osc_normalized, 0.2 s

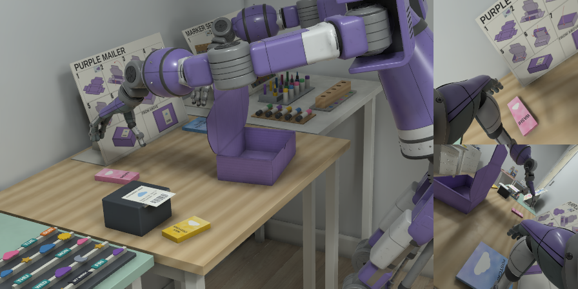R 590 -236 879, 1 6 -100, 18 98 6, 96, tips 15 -18 120, 21 112 121, 4 112 122, -13 113 118. L 691 207 895, -1 0 -100, -98 21 1, 96, tips 15 23 117, 21 -117 118, 4 -117 119, -13 -118 115. Base. Camera -142 1793 1548, 31 -88 -36, -95 -32 -5

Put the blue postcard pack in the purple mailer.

[0.032, 0.004, -0.114, 0.000, 0.000, 0.000, -1.00, 0.000, 0.000, 0.000, 0.000, 0.000, 0.000, 0.000, 0.000, 0.000, 0.000, 0.000, 0.000, 0.109, -0.077, -0.135, -0.005, -0.004, 0.163, -1.00, 0.000, 0.000, 0.000, 0.000, 0.000, 0.000, 0.000, 0.000, 0.000, 0.000, 0.000, 0.000, 0.000, 0.000, 0.000]
